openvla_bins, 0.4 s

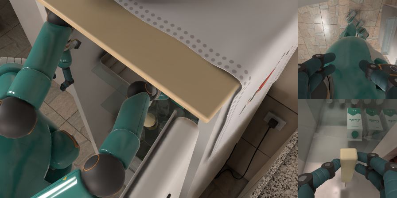R 75 -43 1179, 44 -12 89, -81 -49 33, 22, tips 0 -18 145, 12 21 146, -12 20 147. L -288 -56 1068, -24 66 71, 75 59 -30, 40, tips 0 29 145, 12 -28 147, -12 -28 147. Camera 1085, 0 -49 -87

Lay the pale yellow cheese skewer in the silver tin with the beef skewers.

104 114 132 124 125 130 15 128 128 128 128 128 128 128 128 128 128 128 128 128 128 128 79 128 128 128 128 128 128 128 128 128
